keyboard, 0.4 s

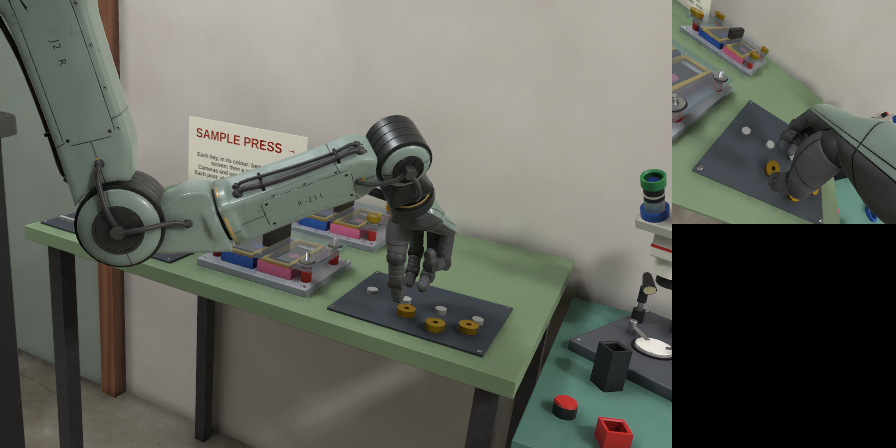R 143 379 897, 1 100 2, 55 -2 83, 40, tips 20 27 149, 31 85 150, 8 85 150, -13 49 80. Camera 431, 3 31 95, 100 -8 0

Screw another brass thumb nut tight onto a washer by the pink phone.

> d1 f12 s2
